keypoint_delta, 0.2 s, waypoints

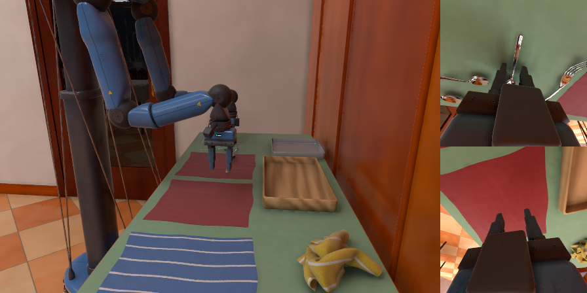R -1 359 971, 0 100 0, 98 0 -22, 45. L 48 448 1587, 0 100 0, -10 0 -99, 30. Base. Camera 468, 0 29 96, 100 1 0

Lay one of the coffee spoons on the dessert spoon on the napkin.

R500500500 L500499500500501506500501494 B500500500
